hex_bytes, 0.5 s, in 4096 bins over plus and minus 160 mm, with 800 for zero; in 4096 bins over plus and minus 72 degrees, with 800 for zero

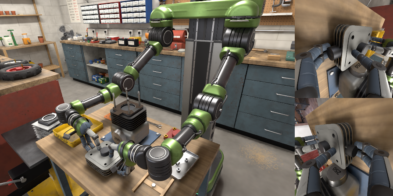R -237 511 561, 55 72 -43, -57 70 43, 44, tips 0 -28 144, 12 33 146, -12 33 146. L -142 507 489, -54 73 41, -58 -68 45, 52, tips 0 28 144, 12 -41 147, -12 -41 147. Base. Camera 549, -2 44 90, 100 4 0

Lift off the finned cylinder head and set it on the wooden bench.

800800800800800800C6C8007F080680080E80380081180D8007BA7B780080080098880083A80E8007DA80A8007DC806800800800
